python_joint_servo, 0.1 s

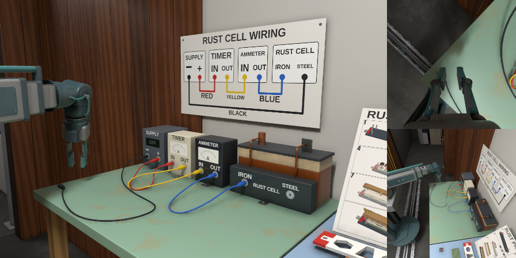R joints -22 91 31 31 11 -81 -25, 554 255 875, 9 25 -96, 73 -68 -11, 24. Torso joints 597. Camera 103 -687 1141, 71 68 -16, 69 -72 0
arm.servo_j([-0.389, 1.584, 0.031, 0.031, 0.201, -1.405, -0.433])
arm.gripper.move(0.024)
torso.move(0.597)

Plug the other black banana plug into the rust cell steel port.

arm.servo_j([-0.409, 1.561, 0.014, 0.014, 0.234, -1.438, -0.586])
